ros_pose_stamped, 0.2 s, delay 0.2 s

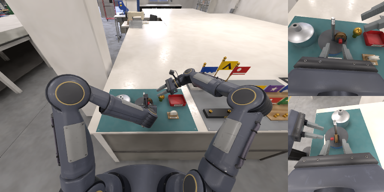R 571 -103 180, -1 80 -61, 100 1 -1, 40. L 497 -18 131, 82 1 -57, 1 -100 0, 41. Base. Head 0 45. Camera 55 -2 665, 71 0 -71, 0 -100 0
right_pose: {position: {x: 0.5714, y: -0.1032, z: 0.1798}, orientation: {x: -0.632, y: -0.635, z: -0.311, w: 0.317}}
right_gripper: {position: 0.0397}
left_pose: {position: {x: 0.4970, y: -0.0178, z: 0.1313}, orientation: {x: -0.887, y: -0.006, z: -0.462, w: 0.003}}
left_gripper: {position: 0.0408}
base: {forward: 0.0000, left: 0.0000, turn_left: 0.000}
head: {pan: -0.001, tilt: 0.785}

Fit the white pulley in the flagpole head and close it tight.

right_pose: {position: {x: 0.5715, y: -0.1029, z: 0.1798}, orientation: {x: -0.632, y: -0.636, z: -0.311, w: 0.316}}
left_pose: {position: {x: 0.4981, y: -0.0354, z: 0.1260}, orientation: {x: -0.887, y: -0.005, z: -0.462, w: 0.002}}
head: {pan: 0.002, tilt: 0.784}
